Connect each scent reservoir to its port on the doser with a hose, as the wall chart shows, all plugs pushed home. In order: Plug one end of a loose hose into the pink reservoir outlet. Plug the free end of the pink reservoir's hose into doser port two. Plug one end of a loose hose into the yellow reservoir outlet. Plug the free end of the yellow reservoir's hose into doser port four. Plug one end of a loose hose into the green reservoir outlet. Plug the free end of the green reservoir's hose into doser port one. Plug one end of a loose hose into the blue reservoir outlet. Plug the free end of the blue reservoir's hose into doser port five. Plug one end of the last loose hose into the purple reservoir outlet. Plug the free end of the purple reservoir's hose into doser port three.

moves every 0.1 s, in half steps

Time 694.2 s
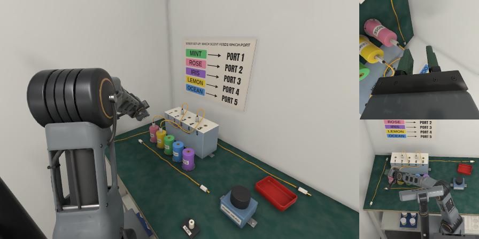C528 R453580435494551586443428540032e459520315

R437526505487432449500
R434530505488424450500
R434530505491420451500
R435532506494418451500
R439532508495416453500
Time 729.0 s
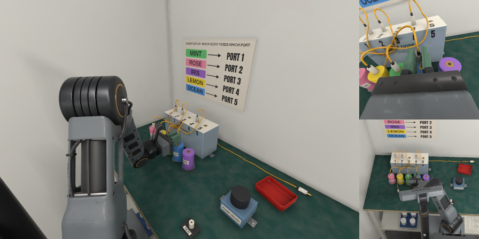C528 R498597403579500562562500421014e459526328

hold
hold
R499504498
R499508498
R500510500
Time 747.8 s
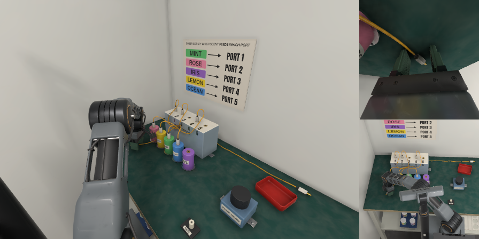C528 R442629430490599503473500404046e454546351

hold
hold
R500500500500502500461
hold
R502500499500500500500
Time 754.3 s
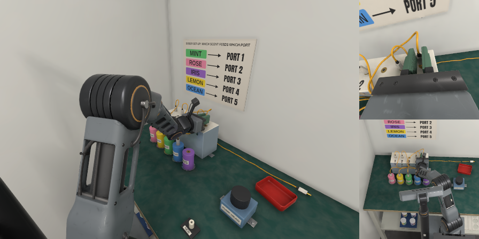C528 R532582416578511561561500421015e471524323

R501506502
R500510500
R500512500
R500512500
hold
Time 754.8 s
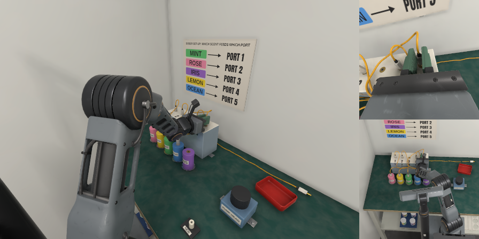C528 R532583416579510561561500421015e472525324

hold
hold
R500510500
R500516500
R500520500
R500522500
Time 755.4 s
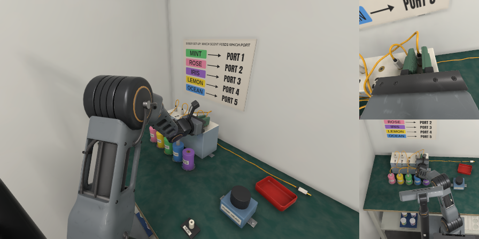C528 R532584416579509561561501421015e472525325

R501522502
R501520502
hold
R501518502
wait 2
R501512502
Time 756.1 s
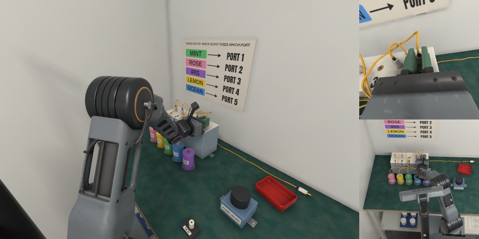C528 R532585416579508561561501421015e472526326

R501506502
R501500502
R501498502
R500496500
hold
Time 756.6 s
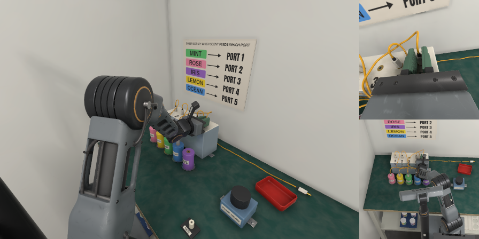C528 R532585416579511561561500421015e472525325

R500496500
hold
R500500500
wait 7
R500500500500500500514
hold
hold
hold
hold
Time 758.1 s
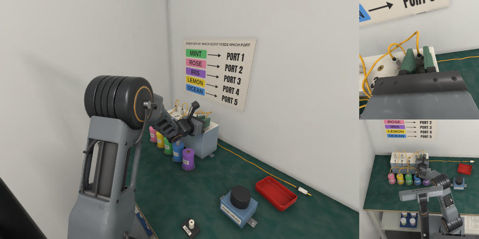C528 R532585416578510561561500421025e472525325

hold
hold
hold
R486496489500500500503
R470488478
R453474464
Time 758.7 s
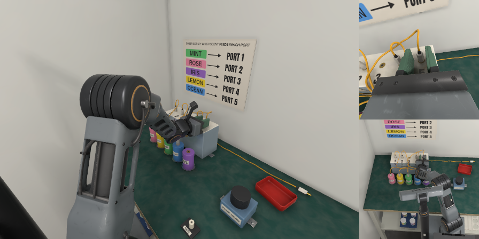C528 R529584414578511561562500421029e470524322

R446460456
R454430453504504502500
R473406455509512508500
R515416452529528523500
R552444447547542536500
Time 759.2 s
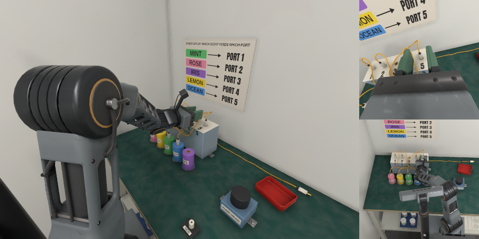C528 R521567402583511555553512416032e464517305

R574480442560552542500
R577502440563556539500
R576520438563560536500
R575526437564562531500
R571530435564564525500
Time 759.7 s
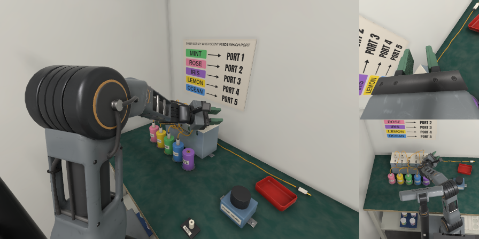C528 R538566388596520522505564423032e467518307

R568532434565566522500
R566534436564568518500
R563536438563570514500
R564536443560572510500
R565536447560572510500
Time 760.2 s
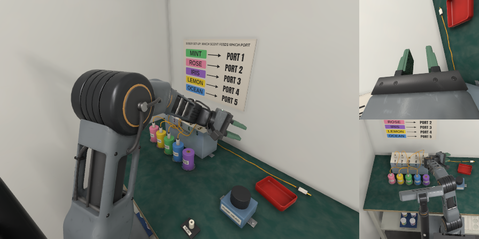C528 R557576370590537476460591489032e475521315

R569536454559572509500
R570538459559572509500
R570540466559572509500
R572542468560570508500
R569544474560568508500
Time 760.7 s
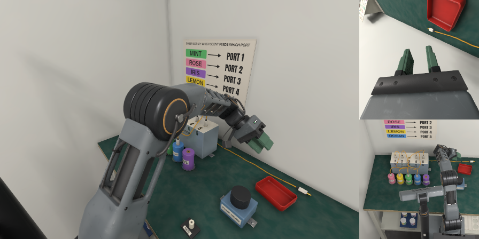C528 R575586360561564453470573561032e490530323

R568546476560568508500
R566548480562568506500
R563546482562568506500
R560544485560570508500
R558542486560570508500
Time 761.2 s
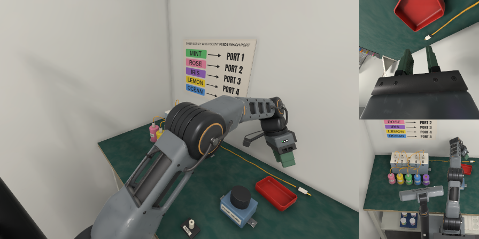C528 R592598355530590468519527594032e508542323

R561538486560570508500
R561534486560568508500
R554532487553560508500
R545530489545550507500
R532528492531534506500
